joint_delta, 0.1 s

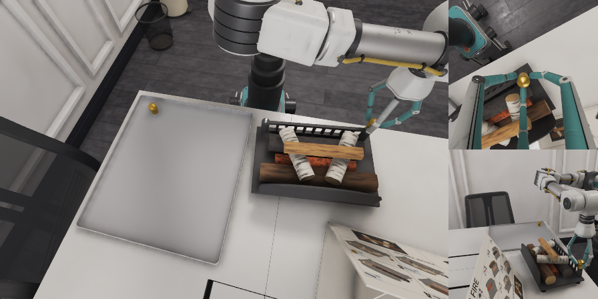R joints 105 -14 -98 77 -80 82 -115, 395 273 109, 0 0 -100, 91 41 0, 32, tips 0 -22 200, 20 12 199, -20 11 200. Torso joints 259. Base. Camera 792 -65 694, -45 -10 -89, -9 99 -7

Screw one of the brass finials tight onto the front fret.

R486502515500482514138501t500499500i500500500m500500500 B500500500
